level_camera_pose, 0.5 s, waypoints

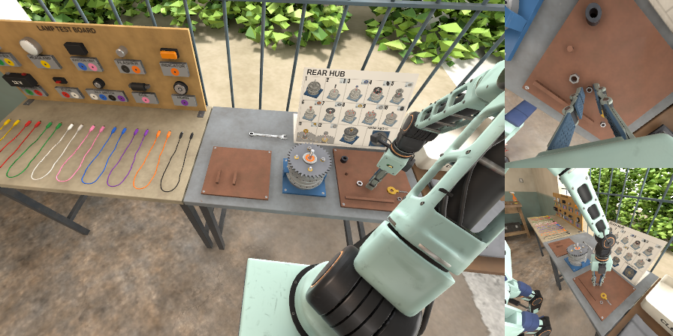R 445 685 416, 0 100 0, 64 0 77, 23. Base. Camera 711, 0 82 57, 100 0 0
R611671354500600500564500577023 B500500500

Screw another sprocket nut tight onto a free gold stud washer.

R611672354500600500564500577010
